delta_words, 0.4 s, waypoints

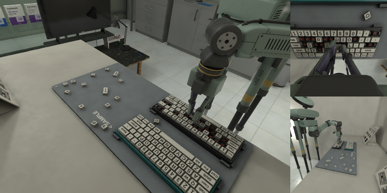R 191 374 406, 0 100 0, -71 0 70, 16. Camera 440, 5 62 78, 100 -8 0

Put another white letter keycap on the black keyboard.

R left 1 down 10 tipaway 0 close 3
